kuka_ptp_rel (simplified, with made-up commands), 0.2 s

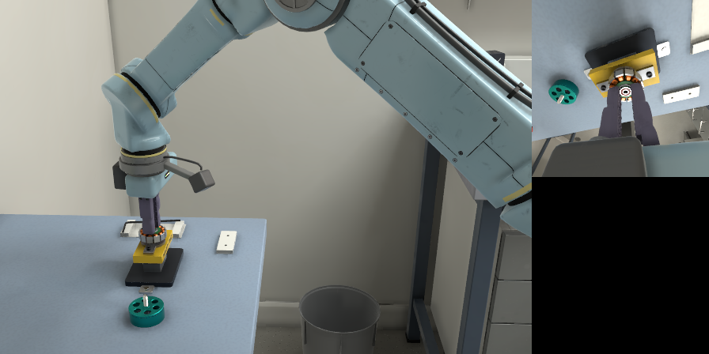R joints 28 47 -4 81 -12 60 -42, 579 -308 81, 1 0 -100, -13 -99 0, 11. Torso joints 534. Base. Camera 360 487 502, 6 -92 -40, -100 -6 -1

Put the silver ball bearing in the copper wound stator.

PTP_REL {A1 -0.02, A2 -0.04, A3 -0.03, A4 0.06, A5 0.04, A6 -0.04, A7 -0.02}
GRIP(0.4)
